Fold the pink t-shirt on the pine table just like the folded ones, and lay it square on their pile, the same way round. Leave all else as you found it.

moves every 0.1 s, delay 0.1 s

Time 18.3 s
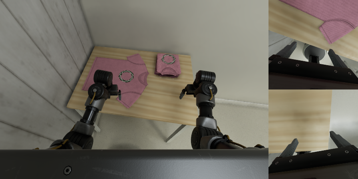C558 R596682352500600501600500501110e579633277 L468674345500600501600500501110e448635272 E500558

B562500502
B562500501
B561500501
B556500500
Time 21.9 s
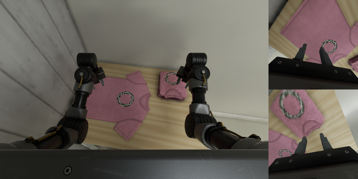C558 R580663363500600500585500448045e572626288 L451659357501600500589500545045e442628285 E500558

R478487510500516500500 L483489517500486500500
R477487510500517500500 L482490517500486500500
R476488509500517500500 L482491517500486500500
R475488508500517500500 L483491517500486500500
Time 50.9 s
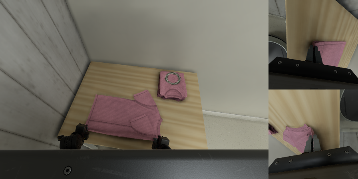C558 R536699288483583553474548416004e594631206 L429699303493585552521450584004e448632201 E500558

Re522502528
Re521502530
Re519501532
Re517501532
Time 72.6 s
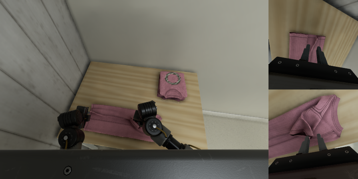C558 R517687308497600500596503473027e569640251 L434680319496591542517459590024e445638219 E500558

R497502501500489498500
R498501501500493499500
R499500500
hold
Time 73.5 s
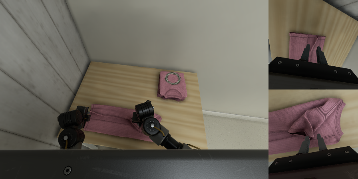C558 R517690308500600500599500486027e567639252 L434680319496591542517459590024e445638219 E500558

R501514502
R502515502
R501514502
R501512502
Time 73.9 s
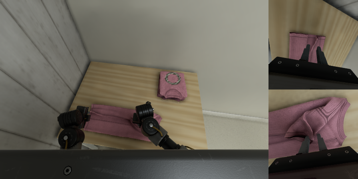C558 R517696309500600500599500486027e565640250 L434680319496591542517459590024e445638220 E500558

R501506501
R501502500
R500500500500500500497
R500500500500500500509
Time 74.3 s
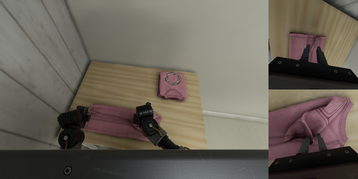C558 R518699310500600500599500486027e563640249 L434680319496591542517459590024e445638219 E500558

hold
hold
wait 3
R500500500500500500490
R500500500500500500490
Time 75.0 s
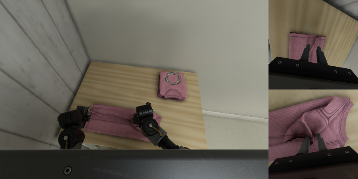C558 R517699310500600500599500486026e563640249 L434680319496591542517459590024e445638220 E500558

R500500500500500500490
R500500500500500500492
R500500500500500500492
R500500500500500500495
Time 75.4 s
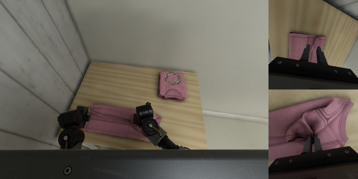C558 R517699310500600500599500486006e563640249 L434680319496591542517459590024e445638220 E500558

hold
hold
hold
hold
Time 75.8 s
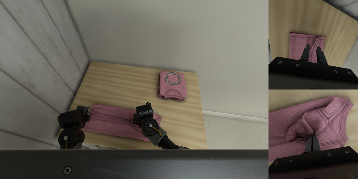C558 R517699310500600500599500486002e563640249 L434680319496591542517459590024e445638220 E500558

hold
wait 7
Re504501497
hold
R501500500
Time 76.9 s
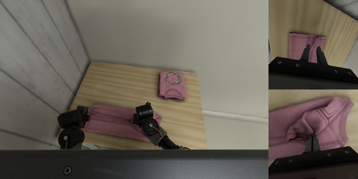C558 R517699310500600500599500486002e563640249 L434680319496591542517459590024e445639220 E500558

hold
Re501500496
hold
hold
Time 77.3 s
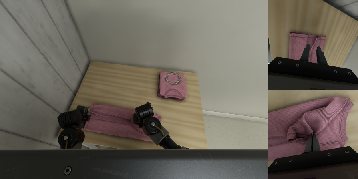C558 R517699310500600500599500486002e564640248 L434680319496591542517459590024e445638220 E500558

R500494499501502501500e497500495
R501489498502504502500e499500491
R502485497503505504500e500501487
R501485497503506505500e500501485
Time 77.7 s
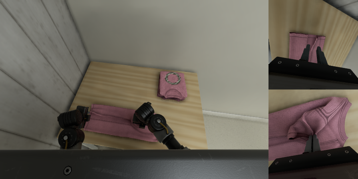C558 R518697309499600501599501483002e564640246 L434680319496591542517459590024e445638219 E500558

R500485497504506504500e501501486
R501486496504507504500e502500486
R501487496503508505500e502500483
R501489496503508507500
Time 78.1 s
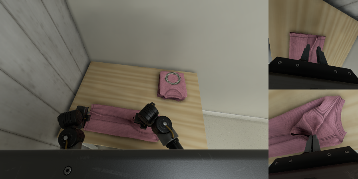C558 R518690308493599507596509475002e564640240 L434680319496591542517459590024e445638220 E500558

R501489496504509508500
R501490495504510508500
R500491494504511508500
R500491494504511509500
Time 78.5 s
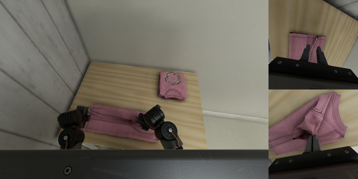C558 R518686306484598512592519465002e564640231 L434680319496591542517459590024e445638219 E500558

R500492495504510509500
R500493495503509508500
R500495494503509507500
R500496494503509507500
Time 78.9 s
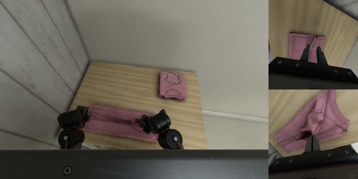C558 R518683304474594521581533452002e560638220 L434680319496591542517459590024e445638220 E500558

R500497495503508507500
R500498496503507506500e493494483
R499499497502505503500e503498491
Re504500497
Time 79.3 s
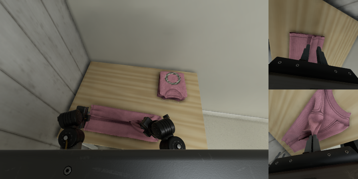C558 R518681302468590528572543445002e555635212 L434680319496591542517459590024e445638220 E500558

Re497499499
Re501500501
R500500500e499500501
hold
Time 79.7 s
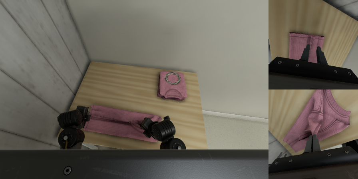C558 R518681301468590529570543444002e556635211 L434680319496591542517459590024e445638219 E500558

hold
hold
hold
hold
Re508502504
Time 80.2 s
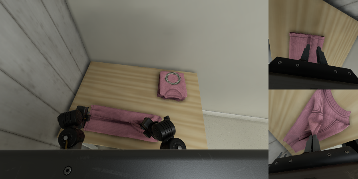C558 R518681302468590529570543444002e556635211 L434680319496591542517459590024e445638219 E500558

Re518505509
Re524506513
Re523505515
Re523505518
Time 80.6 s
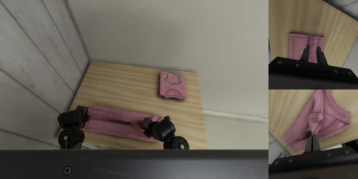C558 R519681302468590529570543444002e564637214 L434680319496591542517459590024e445638220 E500558

R498500500e525505521
Re527504524
Re530502527
Re532500530
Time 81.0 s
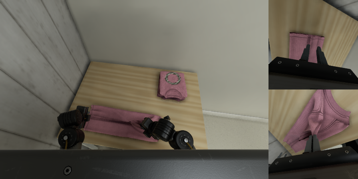C558 R518681302468590530570543444002e576639223 L434680319496591542517459590024e445638220 E500558

Re533498534
R499499501500501502500e526497530
R498495504500503504500e509499515
R496490508500506505500e494501502
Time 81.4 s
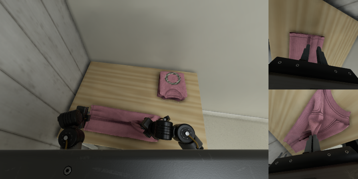C558 R518681302468590530570543444002e589639236 L434680319496591542517459590024e445639219 E500558

R495487510500508506500e488502498
R495486511500509506500e489501499
R496486513500509507500
R496487514500510507500
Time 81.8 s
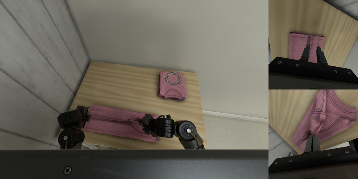C558 R517677305464588532562548438002e586639237 L434680319496591542517459590024e445638220 E500558

R497487515500510508500
R496486516500510508500
R497486517500510508500
R496487517499510507500
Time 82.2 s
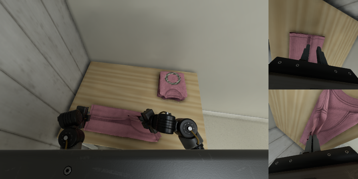C558 R515671312459583538545554429002e582640236 L434680319496591542517459590024e445638220 E500558

R497488518497509507500
R497489518496508507500
R498490518495508506500
R497491518495508506500e493499528
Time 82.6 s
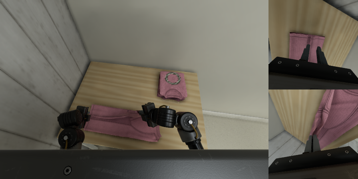C558 R514666319456580541529556422002e575640241 L434680319496591542517459590024e445638220 E500558

R497491519496507506500e500498528
R499492518496507506500e500497523
R499492517496507506500e493498517
R499493516497506505500e483499511
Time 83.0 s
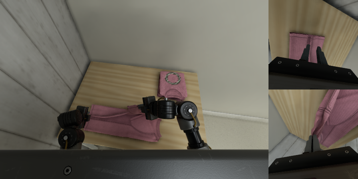C558 R513662327454579541516553417002e573640251 L434680319496591542517459590024e445638219 E500558

R499494515497506505500e475499506
R499496512498505504500e476498503
R499498506e486499502
Re496500501
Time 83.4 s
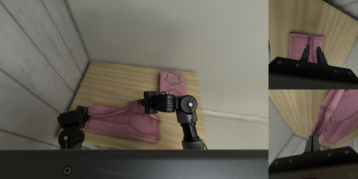C558 R512660333451577541505550413002e565639255 L434680319496591542517459590024e445638219 E500558

hold
R501500500
hold
hold
